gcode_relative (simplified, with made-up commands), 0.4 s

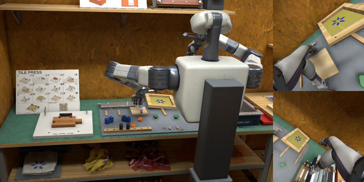R 611 -125 405, 0 0 -100, 100 0 0, 96, tips 15 -12 123, 21 106 124, 4 106 125, -13 107 122, -28 104 102. L 660 192 44, 1 2 -100, -100 0 -1, 96, tips 15 23 116, 21 -117 118, 4 -118 119, -12 -118 115, -29 -115 94. Base. Camera -1133 538 869, 92 -16 -36, -16 -99 4

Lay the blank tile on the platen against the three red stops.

T2 G91 G1 X-0.2 Y0.2 Z-12.0
